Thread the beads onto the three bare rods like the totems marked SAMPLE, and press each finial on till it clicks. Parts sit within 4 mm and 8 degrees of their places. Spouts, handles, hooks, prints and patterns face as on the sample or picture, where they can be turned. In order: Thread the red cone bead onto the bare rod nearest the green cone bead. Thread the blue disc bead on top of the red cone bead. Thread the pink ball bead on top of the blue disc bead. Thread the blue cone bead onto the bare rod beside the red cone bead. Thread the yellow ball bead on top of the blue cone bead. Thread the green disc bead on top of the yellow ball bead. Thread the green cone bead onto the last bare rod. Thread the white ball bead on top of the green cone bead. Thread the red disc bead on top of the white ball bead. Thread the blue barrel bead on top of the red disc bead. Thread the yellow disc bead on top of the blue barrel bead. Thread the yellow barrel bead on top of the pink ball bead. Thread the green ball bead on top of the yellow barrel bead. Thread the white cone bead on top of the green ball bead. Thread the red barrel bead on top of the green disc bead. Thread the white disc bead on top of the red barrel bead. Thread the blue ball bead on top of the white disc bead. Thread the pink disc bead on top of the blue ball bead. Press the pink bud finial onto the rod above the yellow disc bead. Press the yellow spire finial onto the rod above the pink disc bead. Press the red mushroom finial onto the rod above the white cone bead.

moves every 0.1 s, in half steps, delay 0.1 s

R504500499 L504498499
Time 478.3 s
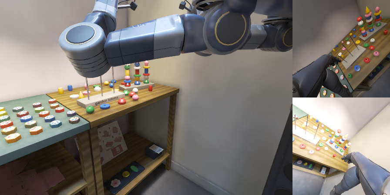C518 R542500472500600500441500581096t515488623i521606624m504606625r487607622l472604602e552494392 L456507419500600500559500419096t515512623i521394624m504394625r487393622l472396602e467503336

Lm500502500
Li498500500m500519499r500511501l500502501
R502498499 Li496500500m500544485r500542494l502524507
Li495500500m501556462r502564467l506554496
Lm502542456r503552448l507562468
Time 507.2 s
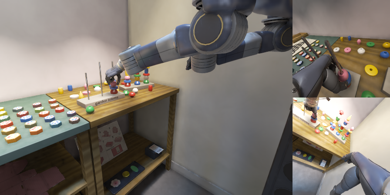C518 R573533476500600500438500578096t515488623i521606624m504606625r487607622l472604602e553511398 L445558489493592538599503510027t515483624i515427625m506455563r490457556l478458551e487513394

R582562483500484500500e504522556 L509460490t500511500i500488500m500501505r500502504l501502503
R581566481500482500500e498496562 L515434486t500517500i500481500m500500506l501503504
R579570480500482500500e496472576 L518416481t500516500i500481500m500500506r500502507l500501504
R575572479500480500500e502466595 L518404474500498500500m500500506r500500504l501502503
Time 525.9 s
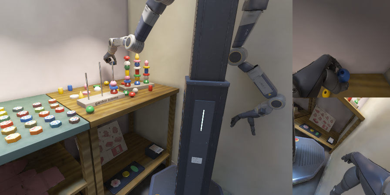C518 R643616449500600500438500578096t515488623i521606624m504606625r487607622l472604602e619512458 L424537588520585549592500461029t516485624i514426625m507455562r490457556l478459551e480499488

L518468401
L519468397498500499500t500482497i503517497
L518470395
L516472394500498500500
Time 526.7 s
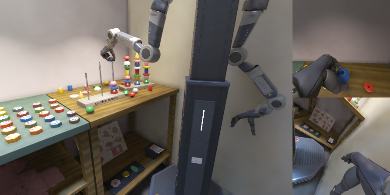C518 R643616449500600500438500578096t515488623i521606624m504606625r487607622l472604602e619512458 L430525544516585550595501468029t515484624i515426625m507455562r490457556l478459551e503511468

L510476392500482500500e561508500
L510478392498480499500
L508478392499480498500
L504476390501480498500
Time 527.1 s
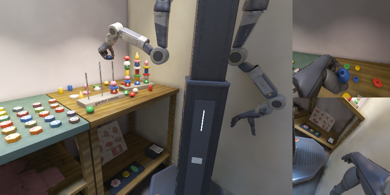C518 R643616449500600500438500578096t515488623i521606624m504606625r487607622l472604602e619512459 L431520521508585552599501483029t515484624i515426625m507455562r490457556l478459551e517513466

L504478392500482500500
L502478392500482500500
L500480391501488498500
L497484393500492500500
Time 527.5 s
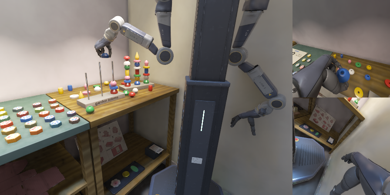C518 R643616449500600500438500578096t515488623i521606624m504606625r487607622l472604602e619512459 L431515497501585553600501497029t515484624i515426625m507455562r490457556l478459551e523513466

L498492397e477500514
L501500406e469500518
L503506421e471500514
L502508446
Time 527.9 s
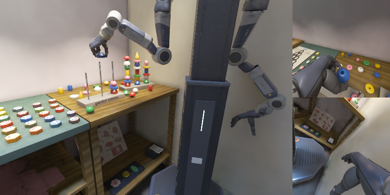C518 R643616449500600500438500578096t515488623i521606624m504606625r487607622l472604602e619512459 L431514476500585553600501499029t515484624i515426625m507455562r490457556l478459551e519513469

L502506471
hold
hold
hold
hold
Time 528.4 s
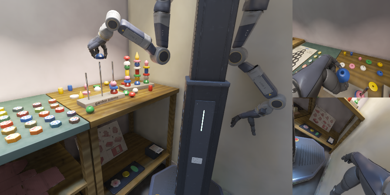C518 R643616449500600500438500578096t515488623i521606624m504606625r487607622l472604602e619512459 L431515472500585553600501499029t515484624i515426625m507455562r490457556l478459551e517513470

L496506501
L493514502
L494518500
L498522501
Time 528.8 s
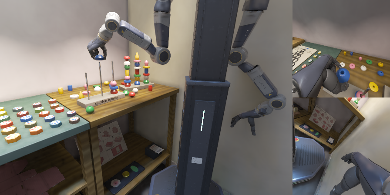C518 R643616449500600500438500578096t515488623i521606624m504606625r487607622l472604602e619512459 L430518472500585553600501499029t515484624i515426625m507455562r490457556l478459551e517513469

L500526500
L500536500
L501556498
L501576498
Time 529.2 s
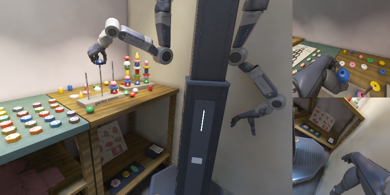C518 R643616449500600500438500578096t515488623i521606624m504606625r487607622l472604602e619512459 L430525472500585553600501499029t515484624i515426625m507455562r490457556l478459551e521513469

L501594498
L501604498
L501608498
L501606498
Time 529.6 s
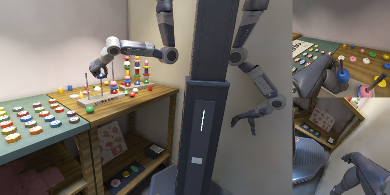C518 R643616449500600500438500578096t515488623i521606624m504606625r487607622l472604602e619512459 L430546472500585553600501499029t515484624i515426625m507455562r490457556l478459551e528513467

L501600498
L499592498
L498570499
L500544500
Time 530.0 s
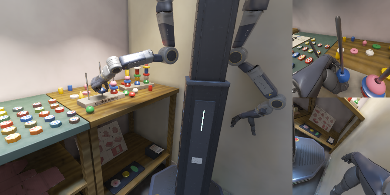C518 R643616449500600500438500578096t515488623i521606624m504606625r487607622l472604602e619512459 L430568472500585553600501499029t515484624i515426625m507455562r490457556l478459551e528513467

L501520498
hold
hold
hold
hold
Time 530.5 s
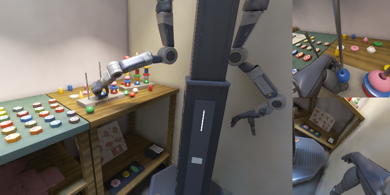C518 R643616449500600500438500578096t515488623i521606624m504606625r487607622l472604602e619512459 L430572472500585553600501499029t515484624i515426625m507455562r490457556l478459551e527513467

hold
L500500500
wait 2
L500502500t500491499i501509499
L500504500t501500500i500501500
Lt500502500i500499500
L502500501t500503500i500497500
L505484497t499504500i500496500
L509462492t499507500i500491500m500501503r500501502l500501501
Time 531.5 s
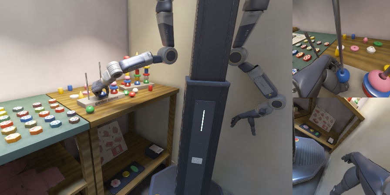C518 R643616449500600500438500578096t515488623i521606624m504606625r487607622l472604602e619512459 L430571472500585553600501499033t516487624i515423626m507455562r490457556l478459551e527513467

L513432483t499511500i500486500m500501506r500503503l501503503
L517412478t500508500r500502506l501502505
L518400476500498500500t500505500i500494500m500500506r500501504
L520394477m500500506r500500503
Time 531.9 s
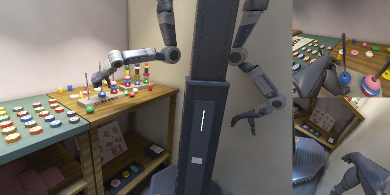C518 R643616449500600500438500578096t515488623i521606624m504606625r487607622l472604602e619512459 L433556468499585552600501500050t515497624i515409626m506456568r490460560l479461555e531513467

L517392480m500501505r500500502l500499503
L513392485r500500502l500500504
L506396494r500500502l500500503
L499404504m500500501r500500502
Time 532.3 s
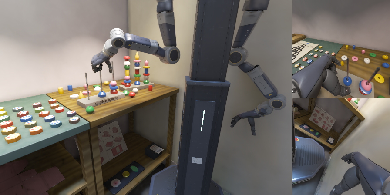C518 R643616449500600500438500578096t515488623i521606624m504606625r487607622l472604602e619512459 L436532465499585552600501500050t515498624i515409626m507457574r490459563l478461559e530513467

L487420521r500500502
L476438539500502500500r500500502
L465458560500504500500
L457474579500506500500
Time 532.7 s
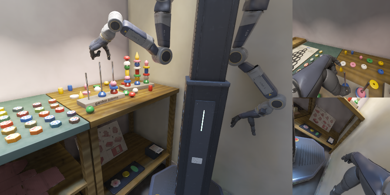C518 R643616449500600500438500578096t515488623i521606624m504606625r487607622l472604602e619512459 L433516471499585552600501500050t515498624i515409626m506457574r490460566l478461559e520513470

L457490593500508500500
L459504598500508500500
L467512601502508501500
L473518603502508501500
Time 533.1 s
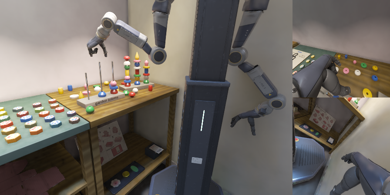C518 R643616449500600500438500578096t515488623i521606624m504606625r487607622l472604602e619512459 L424515492503585552600501494050t515498624i515409626m506457574r490460566l478461559e513513472

L481524603500508500500
L485526604500510500500
L489530603500510500500
L492536600501510502500
